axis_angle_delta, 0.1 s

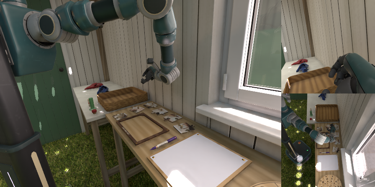R 397 -354 260, 25 81 -52, 89 2 46, 15, tips 17 25 106, 17 67 108, 6 43 74, -10 40 66, -21 39 60. Base. Camera -377 -584 422, 91 29 -30, 28 -96 -9

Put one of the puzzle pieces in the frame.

position: 0.9 -1.3 -2.1; rotation: -0.85 -0.47 0.24 14.9; gripper: 1.3; thumb: 0.0 0.1 0.0; index: 0.0 -0.1 0.0; middle: 0.0 0.1 0.0; ring: 0.0 0.1 0.0; little: 0.0 -0.1 0.0
base: 0.0 0.0 0.0
